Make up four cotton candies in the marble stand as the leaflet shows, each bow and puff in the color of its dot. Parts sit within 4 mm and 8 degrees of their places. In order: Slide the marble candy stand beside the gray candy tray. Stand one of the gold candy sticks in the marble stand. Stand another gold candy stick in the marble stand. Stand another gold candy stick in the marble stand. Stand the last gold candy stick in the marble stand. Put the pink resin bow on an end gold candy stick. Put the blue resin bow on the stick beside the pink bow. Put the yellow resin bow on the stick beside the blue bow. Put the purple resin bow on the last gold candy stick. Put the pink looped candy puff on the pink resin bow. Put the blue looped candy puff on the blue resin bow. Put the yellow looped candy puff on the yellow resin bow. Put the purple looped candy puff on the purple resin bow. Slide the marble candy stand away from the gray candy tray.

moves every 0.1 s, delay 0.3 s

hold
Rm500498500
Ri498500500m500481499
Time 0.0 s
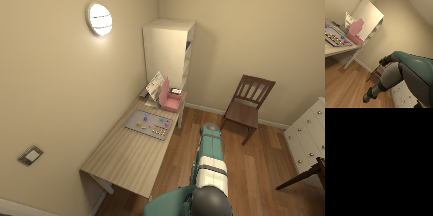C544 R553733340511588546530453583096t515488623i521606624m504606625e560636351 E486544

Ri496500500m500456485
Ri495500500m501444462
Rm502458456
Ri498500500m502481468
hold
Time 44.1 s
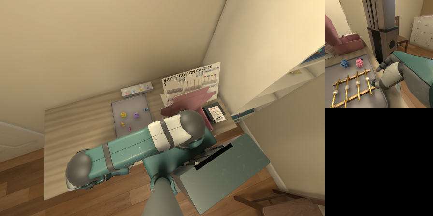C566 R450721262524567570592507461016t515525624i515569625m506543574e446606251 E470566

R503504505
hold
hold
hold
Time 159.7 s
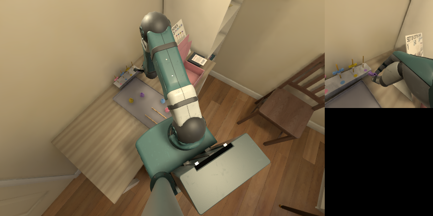C566 R458696418449585515517493598000t516535624i516557626m507544565e494572354 E470566

R483498537498498497500
R485499534498498497500
R489502530498498497500
R492506524498499497500
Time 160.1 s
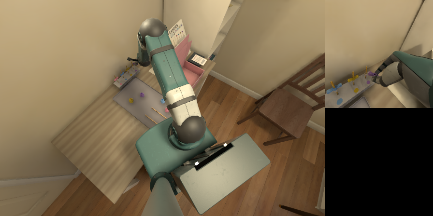C566 R448695436453588510513496599000t516535624i516557626m507544565e492579357 E470566

R496509513
R499511504
R501507501501500500500
R501503500
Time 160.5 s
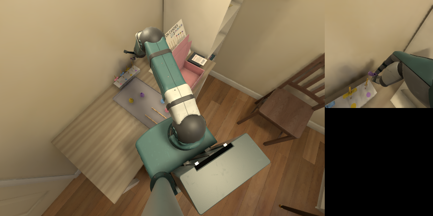C566 R443696449457590505511500599000t516535624i516557626m507544565e491589359 E470566

hold
hold
R494499497501497499500
R489500494502495497500
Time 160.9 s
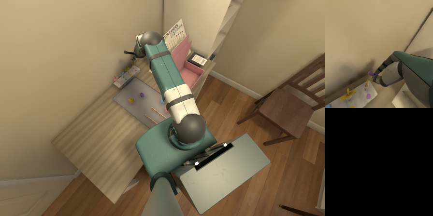C566 R442699450457590505510499599000t516535624i516557626m507544565e490592360 E470566

R489502494501495497500
R493504495501497498500
R497504498
R499505499
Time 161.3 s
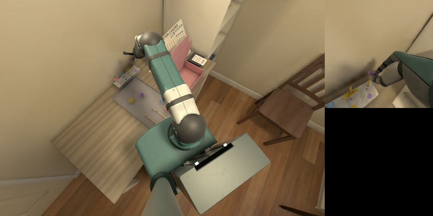C566 R441699449458591505508498600000t516535624i516557626m507544565e489592360 E470566

R500505500500500500500
R500505500
hold
hold
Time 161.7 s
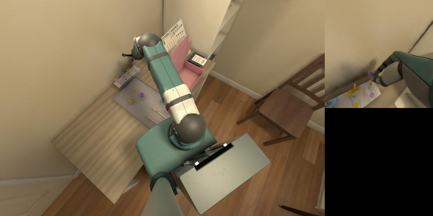C566 R438701447460591504503497600000t516535624i516557626m507544565e488593360 E470566

hold
hold
R500503500
R500506500
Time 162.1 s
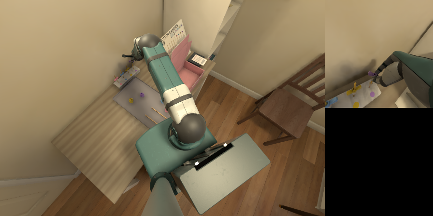C566 R438702447460591504503497600000t516535624i516557626m507544565e488594360 E470566

R500509500
R501512500
R501514501
R500515501
R500514500
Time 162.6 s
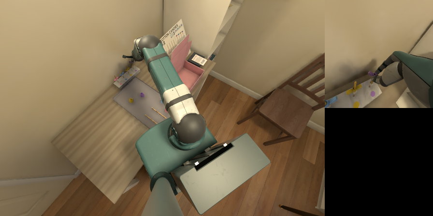C566 R438705447460591504503497600000t516535624i516557626m507544565e488596360 E470566

R500510500
R500507500
R500506500
hold
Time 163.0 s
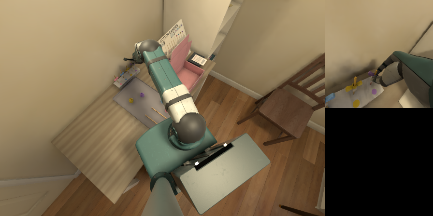C566 R438711447460592504503497600000t516535624i516557626m507544565e488602361 E470566

hold
hold
hold
Rt500504499i500496499
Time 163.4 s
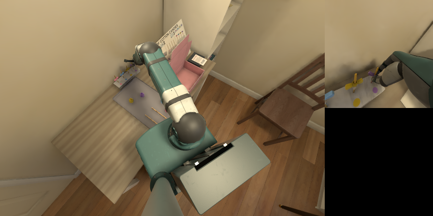C566 R438714447460591504503497600000t516535624i516557626m507544565e488604361 E470566

Rt500501500i500499500
Rt500498500i500502500
Rt500496500i499504500
Rt500490499i499511499m500500502
Rm500498504
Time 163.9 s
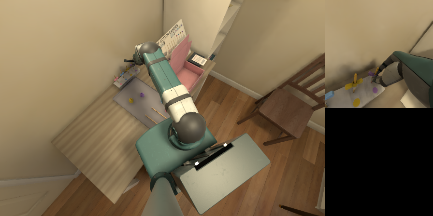C566 R438714447460591504503497600001t515535625i516558626m507544565e488604361 E470566

Rt500494500i500507500m500498504
Rt500498500i500502500m500498504
Rm500500502
Rm500500502
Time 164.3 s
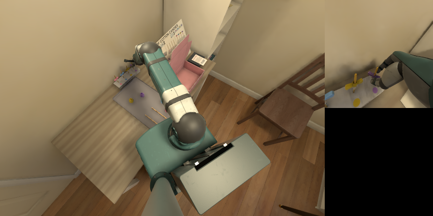C566 R438714448460591504503497600013t515527624i515567625m507544567e488604361 E470566

Rm500500502
hold
Rm499501502
R503500501
R507501502500501500500
R510501504500502500500m500501501
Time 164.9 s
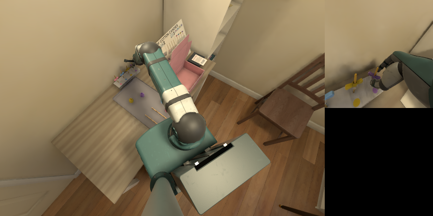C566 R438714448460591504503497600016t515525624i515569625m507542572e488604361 E470566

R511501508500502500500m500501501
R508500511
R505500511500501500500
R501500510
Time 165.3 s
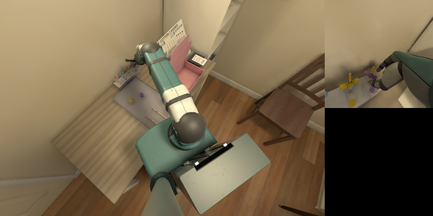C566 R441714449460591505505497600016t515525624i515569625m506543573e489604362 E470566

R498501508
R497501506
R500501503
R501500501
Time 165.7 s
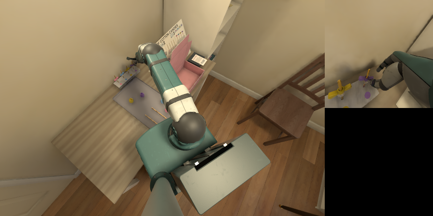C566 R443714453460592506507497600016t515525624i515569625m506543574e490607363 E470566

hold
R500499500500500500500
R502497498t500487500i500513500
R505493495t500477500i500523500
R505485492499501500500
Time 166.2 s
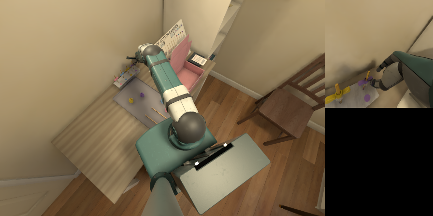C566 R442714455460592506507497600016t515525624i515569625m506543574e490609363 E470566

R501475489497500500500
R491467486495500499500
R478460482492499499500
R468463477489499499500
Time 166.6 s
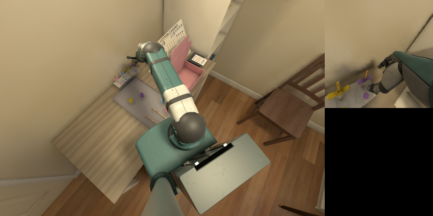C566 R444711453460592506507497600045t515506624i515588626m506543574e491604362 E470566

R461473469487498499500
R459487463487498498500
R458499459487499498500
R459510458487499498500
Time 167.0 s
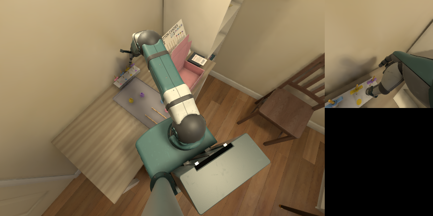C566 R436695445461592495506508599051t515502624i515592625m506543574e487589358 E470566

R461518457488498496500
R467525461489497495500
R475530470491497495500
R483528479494497496500
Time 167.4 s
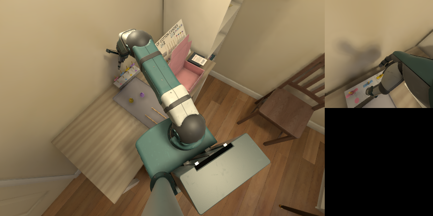C566 R419694427464590476505527596051t515502624i515592625m506543574e479587352 E470566

R492520486497497497500
R497512490499498499500
R499509491
R499506494
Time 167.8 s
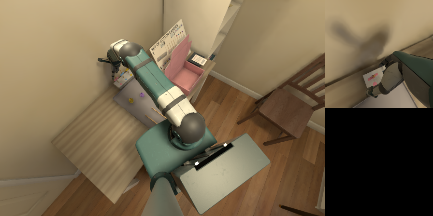C566 R409704413471588464503539592051t515502624i515592625m506543574e471597350 E470566

R499502498
hold
hold
R503499500
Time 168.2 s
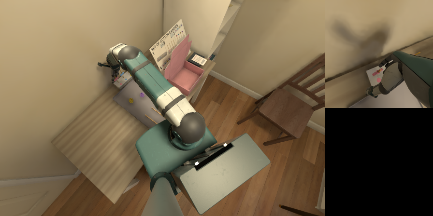C566 R407710409473588461502541591051t515502624i515592625m506543574e469599349 E470566

R505499500
R506499499
R505499497
hold
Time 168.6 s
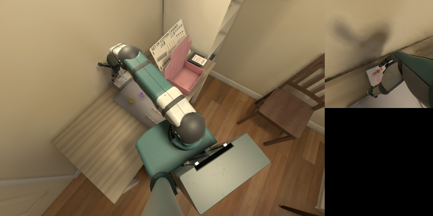C566 R408710409473588462502540591051t515502624i515592625m506543574e470598349 E470566

hold
hold
R499493503t500507500i500493500
R498485506499499499500i500489500
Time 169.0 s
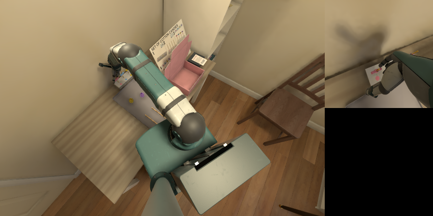C566 R409710408473588462502540592051t515502624i515592625m506543574e470596349 E470566

R502481505498494496500t500507500i500494500
R508482503496487492500t500506500i500495500
R515483500494479488500t500505500i500497500
R520486496492474487500i500496500
